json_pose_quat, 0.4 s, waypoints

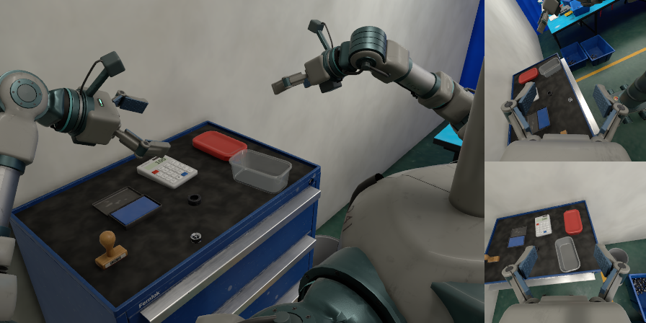R 520 -309 1241, 82 9 -56, 2 -99 -13, 96. L 463 89 1293, -7 -88 -46, -91 24 -33, 96. Base. Camera -125 427 1621, 64 -58 -51, -68 -74 -1
{"right": {"position": [0.520, -0.309, 1.241], "rotation": [0.062, -0.883, 0.024, -0.465], "gripper": 0.096}, "left": {"position": [0.463, 0.089, 1.293], "rotation": [0.307, 0.450, -0.727, 0.419], "gripper": 0.096}, "base": [0.000, 0.000, 0.000]}

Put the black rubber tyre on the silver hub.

{"right": {"position": [0.588, -0.241, 1.186], "rotation": [0.097, -0.879, -0.091, -0.457], "gripper": 0.083}}
